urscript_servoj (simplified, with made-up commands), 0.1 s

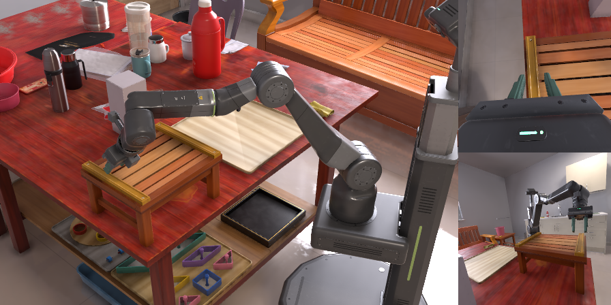R joints -30 48 36 150 -75 58, 720 322 231, 54 -25 -80, -42 -91 0, 40. Torso joints 295. Base. Camera 22 1509 1201, 24 -79 -57, -96 -28 -1
servoj([-0.5257, 0.8414, 0.6304, 2.6111, -1.3034, 1.0086])
rq_move(162)
set_torso([0.295])
set_base([0.000, 0.000, 0.0000])

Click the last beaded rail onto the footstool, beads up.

servoj([-0.5313, 0.7506, 0.6994, 2.6119, -1.3271, 1.0003])
rq_move(116)
